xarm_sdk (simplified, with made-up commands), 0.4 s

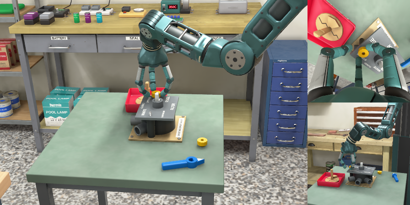R 573 -63 958, 0 0 -100, -59 81 0, 38, tips 0 -27 152, 25 15 153, -22 13 152. Base. Camera -55 964 1485, 47 -77 -43, -86 -51 -4
arm.set_servo_cartesian([572.7, -63.4, 958.1, 180.0, 0.1, -143.7])
arm.set_gripper_position(219)
arm.move_thumb(0.0, -27.4, 152.4)
arm.move_index(25.4, 14.7, 153.1)
arm.move_middle(-21.9, 12.6, 152.0)
base.move(0.0, 0.0, 0.0)

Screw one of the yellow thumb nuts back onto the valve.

arm.set_servo_cartesian([561.6, -58.3, 958.9, 180.0, 0.2, -143.9])
arm.set_gripper_position(195)
arm.move_thumb(0.0, -24.4, 152.4)
arm.move_index(20.2, 12.0, 152.7)
arm.move_middle(-20.1, 11.3, 152.3)
